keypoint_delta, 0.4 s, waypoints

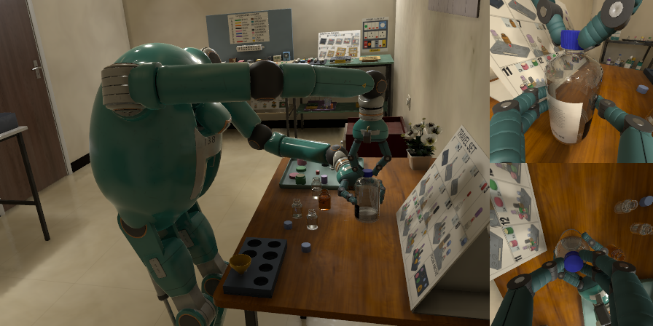R 303 441 1090, -2 100 1, -95 -2 32, 18, tips 0 -17 145, 12 18 145, -12 19 146. L 300 528 1094, 16 23 -96, -99 0 -17, 58, tips 0 39 145, 12 -37 147, -12 -37 147. Base. Camera 587, -3 34 94, 100 8 0

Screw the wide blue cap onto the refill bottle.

R497503497475500493531501512t500524489i500482493m500480492 L500501500515501503486501498t500471493i500522496m500524495 B500500500
